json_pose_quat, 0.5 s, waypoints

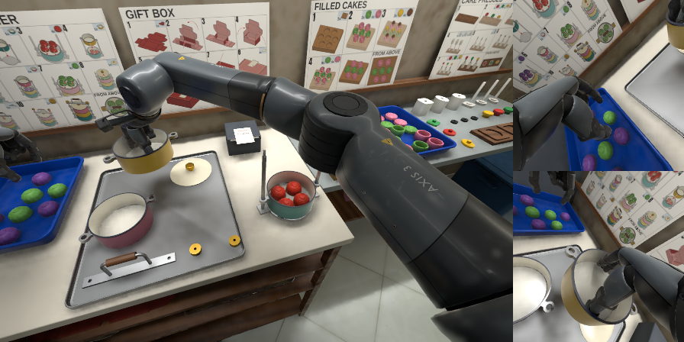R 618 226 155, 0 0 -100, 76 65 0, 90, tips 18 -4 125, 29 103 125, 6 102 126, -13 40 67. L 588 501 157, 0 0 -100, -100 1 0, 31, tips 17 -14 124, 26 -79 125, 6 -44 75, -13 -40 67. Base. Head -7 43. Camera 133 -9 512, 72 -9 -69, -12 -99 0
{"right": {"position": [0.618, 0.226, 0.155], "rotation": [0.001, -0.420, -0.908, -0.002], "gripper": 0.090, "thumb": [0.018, -0.004, 0.125], "index": [0.029, 0.103, 0.125], "middle": [0.006, 0.102, 0.126], "ring": [-0.013, 0.040, 0.067]}, "left": {"position": [0.588, 0.501, 0.157], "rotation": [0.003, -0.705, 0.709, 0.000], "gripper": 0.031, "thumb": [0.017, -0.014, 0.124], "index": [0.026, -0.079, 0.125], "middle": [0.006, -0.044, 0.075], "ring": [-0.013, -0.040, 0.067]}, "base": [0.000, 0.000, 0.000], "head": [-0.122, 0.759]}

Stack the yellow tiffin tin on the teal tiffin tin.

{"right": {"position": [0.601, 0.161, 0.229], "rotation": [0.000, -0.420, -0.908, -0.001], "gripper": 0.096, "thumb": [0.021, -0.045, 0.103], "index": [0.029, 0.106, 0.123], "middle": [0.006, 0.137, 0.110]}, "left": {"position": [0.587, 0.501, 0.158], "gripper": 0.032, "thumb": [0.017, -0.013, 0.124], "middle": [0.006, -0.044, 0.074], "ring": [-0.013, -0.040, 0.066]}, "base": [0.000, 0.000, 0.001], "head": [-0.117, 0.759]}
